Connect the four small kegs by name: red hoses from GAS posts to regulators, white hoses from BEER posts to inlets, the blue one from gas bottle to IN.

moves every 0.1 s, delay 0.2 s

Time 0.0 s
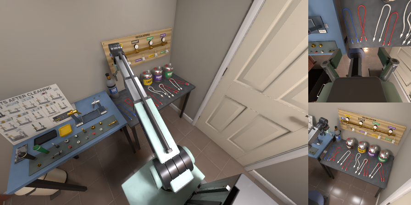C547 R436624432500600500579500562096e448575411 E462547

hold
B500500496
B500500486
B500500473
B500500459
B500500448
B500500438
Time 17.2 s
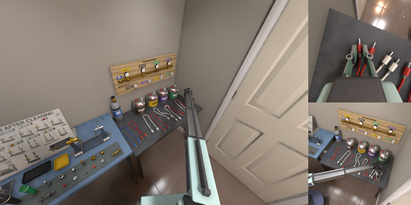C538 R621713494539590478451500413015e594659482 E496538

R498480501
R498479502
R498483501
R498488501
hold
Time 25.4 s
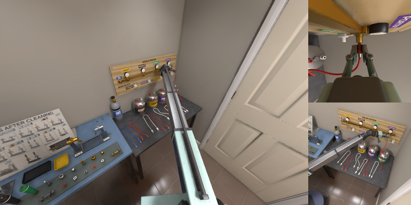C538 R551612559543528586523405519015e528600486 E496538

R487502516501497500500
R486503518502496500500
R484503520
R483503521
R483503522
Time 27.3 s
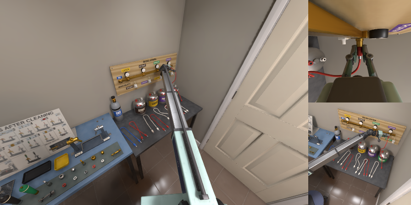C538 R550612560544527586523404519015e527600486 E496538

hold
hold
R499501500
hold
R499500498
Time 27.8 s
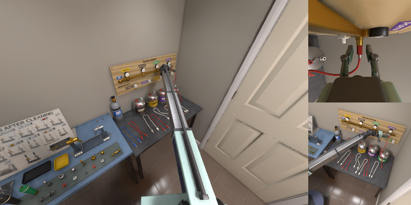C538 R550612560544528586523405519036e527600486 E496538

R497499495
R497496486500499501500
R499494476499498503500
R506494463498496506500
R515495453497494510500
R525500446496492513500
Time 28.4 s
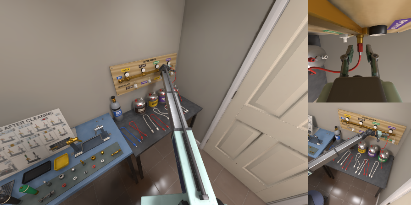C538 R549611555542529586524405520036e527599482 E496538

R533508445494490516500
R540519446493489517500
R543527449493489518500
R544534452492489518500
R544538455492490518500
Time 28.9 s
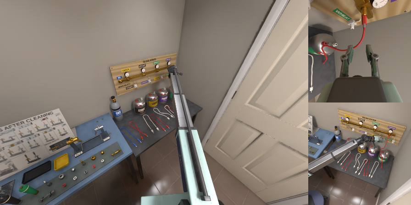C538 R560613533525542587539413530036e546594459 E496538

R543542461491490518500
R541547468491490518500
R539553477490490518500
R537559487489491518500
R535564494488491518500
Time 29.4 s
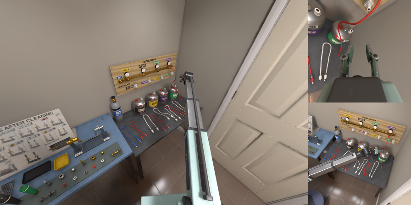C538 R580630514499555583554430547036e576603442 E496538

R533567498488491518500
R533568500488491517500
R533568500488491516500
R531567501487492515500
R528566502488492514500
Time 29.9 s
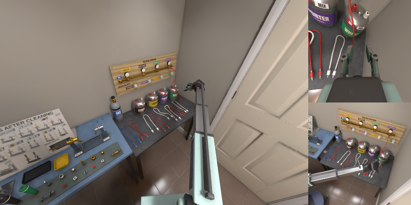C538 R595658510471564571562456565036e604623446 E496538

R520560504489494512500
R513552505492495509500
R505539506495497505500
R500526505
R498514504
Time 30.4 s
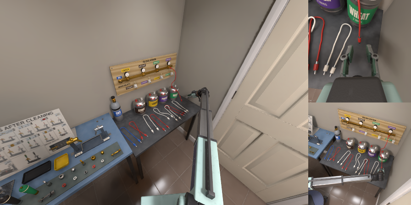C538 R606686512451567556561481577036e625646457 E496538

hold
hold
R500500500
hold
hold
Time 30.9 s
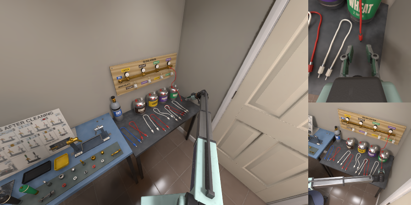C538 R606693513449567554560483578036e626653460 E496538

hold
hold
R501500500
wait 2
R499503502
R497506504
R492512509500499500500
R488516513
R484522518
R482525520500499500500
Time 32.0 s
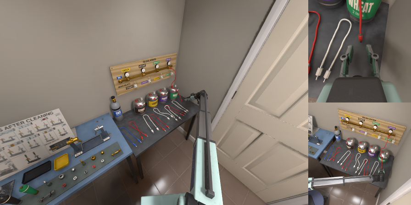C538 R605696515449567553560483579036e625654461 E496538

R482526520
R484524518500499500500
R486518515
R489514511
R493510507
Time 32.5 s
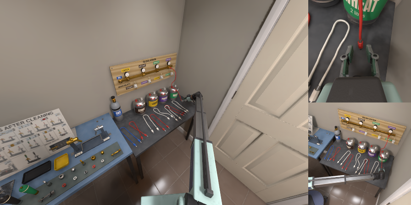C538 R597706523448567553558483579036e620664469 E496538

R496507504
hold
R499501501
R500500500500500500464
hold
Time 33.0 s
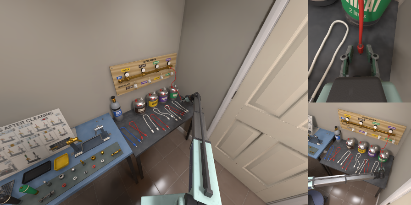C538 R595710526448567553558483579036e617668473 E496538

hold
hold
hold
hold
R500499500
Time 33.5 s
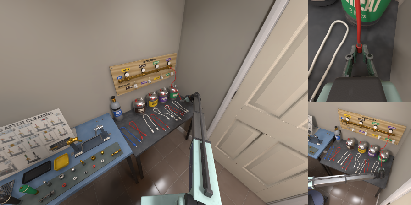C538 R595710526448567553558483579015e617668473 E496538

R501495500
R502490499
R503483497
R504479496
R504479497
R503482498
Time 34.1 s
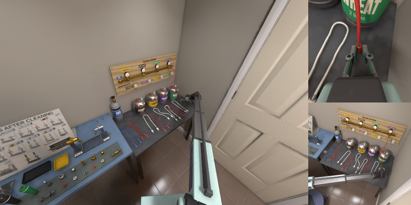C538 R595707526448567552558483579015e617665472 E496538

hold
R500496499
hold
hold
R495495499500500501500
